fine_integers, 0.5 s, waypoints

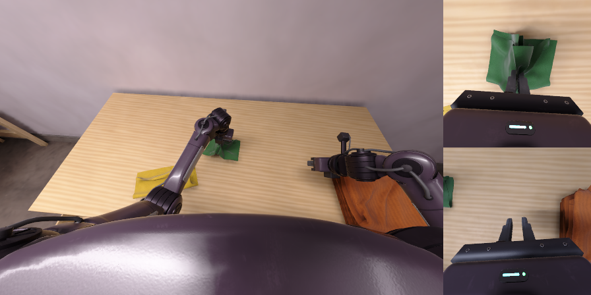R 382 -374 959, 46 0 -89, 0 -100 0, 20. L 542 1 867, 12 -1 -99, -24 -97 -2, 4. Base. Head 0 58. Camera 123 -3 1500, 53 0 -85, 0 -100 0
38174,-37350,95920,30498,-53,7476,1977,54188,69,86661,-31053,3836,-1834,399,0,0,0,-4,10137

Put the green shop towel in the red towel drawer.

38150,-37334,95927,30495,-49,7472,1977,48599,1415,96894,-30521,3719,-5342,0,-1,0,0,0,10136
